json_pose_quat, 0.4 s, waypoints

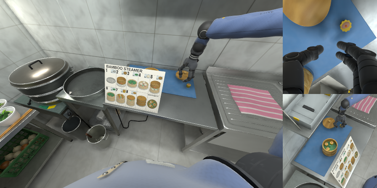R 750 -401 103, 1 7 -100, -91 -41 -4, 33, tips 0 -28 177, 15 27 178, -15 27 178. Base. Camera 134 -12 620, 66 -3 -75, -5 -100 0
{"arm": {"position": [0.750, -0.401, 0.103], "rotation": [0.031, -0.839, 0.543, 0.015], "gripper": 0.033, "thumb": [0.000, -0.028, 0.177], "index": [0.015, 0.027, 0.178], "middle": [-0.015, 0.027, 0.178]}, "base": [0.000, 0.000, 0.000]}

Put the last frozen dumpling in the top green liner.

{"arm": {"position": [0.735, -0.471, 0.066], "rotation": [-0.001, -0.863, 0.504, 0.000], "thumb": [0.000, -0.030, 0.177], "index": [0.015, 0.028, 0.178], "middle": [-0.015, 0.028, 0.178]}}
